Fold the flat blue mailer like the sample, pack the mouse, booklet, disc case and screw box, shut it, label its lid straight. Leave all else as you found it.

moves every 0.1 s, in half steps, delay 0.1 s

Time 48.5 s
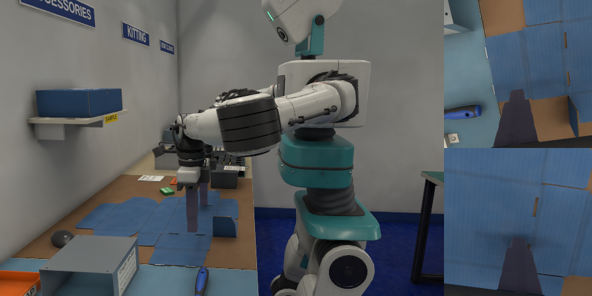C512 R483609508501600500508500600000e506525578 L480595429500600500508500600000e510516362

R485518501 L454530428
R500524500 L469556452
R500522500 L485576476
R500516500 L495564491e496518506
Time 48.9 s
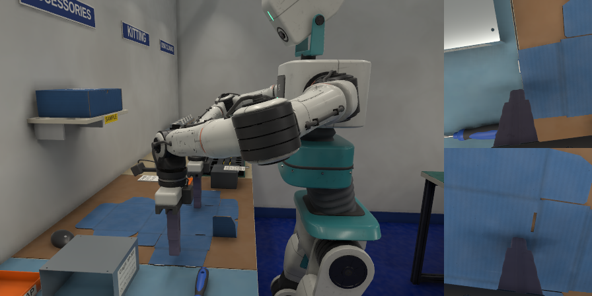C512 R479611508500600500508500600000e505526576 L472604416500600500508500600000e516518358

L497538499e495504504
L498520501e497504503
L499510503
L499504509
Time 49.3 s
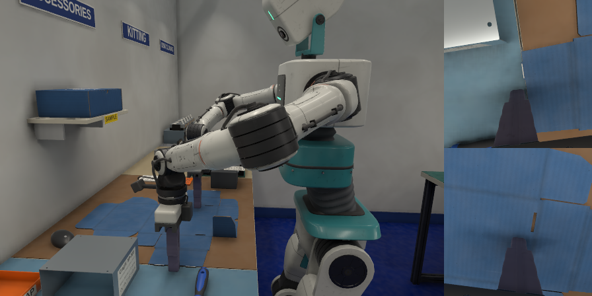C512 R479611508500600500508500600000e505526576 L472612415500600500508500600000e515520359

L499502515
L499502515
hold
hold
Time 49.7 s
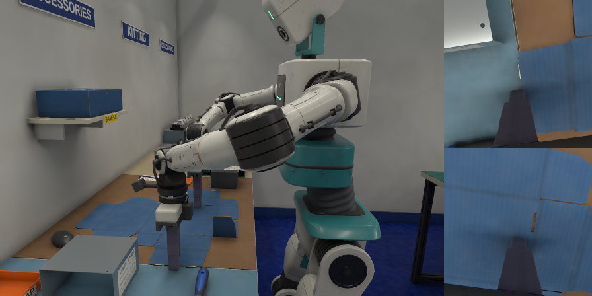C512 R479611508500600500508500600000e505526576 L472612417500600499508501600000e514521360

L500494506
L500484506
L500466511
L500452517
L502448527
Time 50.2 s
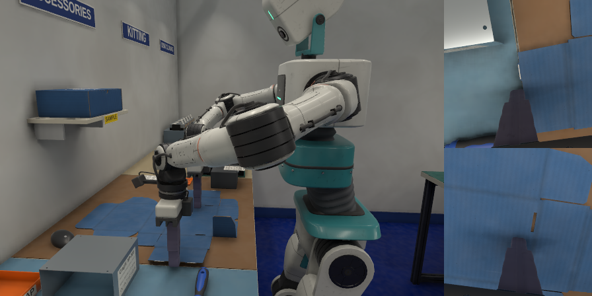C512 R479611508500600500508500600000e505526576 L472608417500600499508501600000e514520359

L503452535
L502460544
L502468551
L503482552
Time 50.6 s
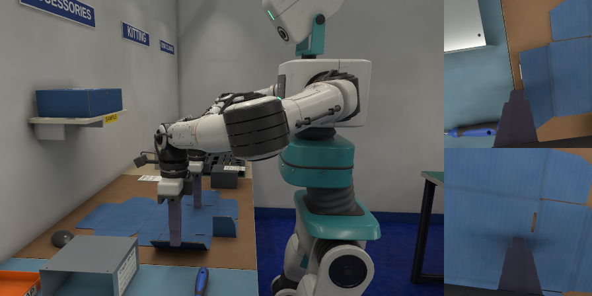C512 R479611508500600500508500600000e505526576 L472598423500600499508501600000e512517361

L503500554e471498526
L504508562
L504504561
L499500515
